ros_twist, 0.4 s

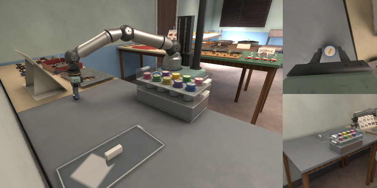R 747 -207 28, 13 -4 -99, -27 -96 0, 54. Base. Camera 1042 649 405, -64 -64 -43, -69 72 -4

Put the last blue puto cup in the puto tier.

twist: {linear: {x: -0.001, y: 0.002, z: 0.020}, angular: {x: 0.00, y: 0.00, z: 0.00}}
gripper: {position: 0.038}
cmd_vel: {linear: {x: 0.000, y: 0.000}, angular: {z: 0.000}}
